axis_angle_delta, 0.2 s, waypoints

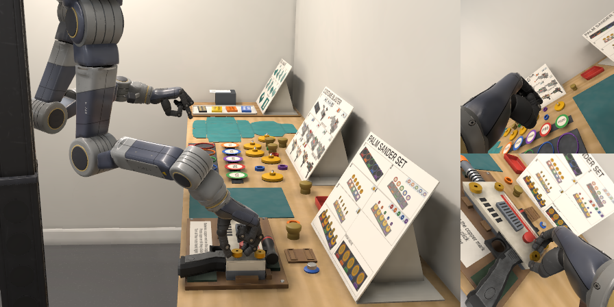R 344 -409 65, 0 1 -100, 99 12 0, 26, tips 15 26 124, 24 68 125, 6 66 124, -9 42 56, -22 41 51. L 409 276 220, 62 -16 -76, -74 20 -64, 0, tips 21 -44 80, 17 -48 124, 6 -44 74, -10 -40 66, -22 -39 59. Base. Camera -38 -1517 614, 30 91 -27, 95 -31 1

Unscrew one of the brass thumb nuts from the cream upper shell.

right position: -0.1 -0.1 0.1; rotation: -0.01 0.01 -1.00 46.6; gripper: 2.9; thumb: 0.1 -0.1 0.0; index: 0.0 0.0 0.0; middle: 0.0 0.2 0.1; ring: 0.0 -0.2 0.3; little: 0.0 0.0 0.0
left position: 0.0 0.0 0.0; rotation: -0.44 0.90 -0.02 0.5; thumb: 0.0 0.0 0.1; index: 0.0 0.0 0.0; middle: 0.0 0.0 0.1; ring: 0.0 0.0 0.0; little: 0.0 0.0 0.0
base: 0.0 0.0 0.0
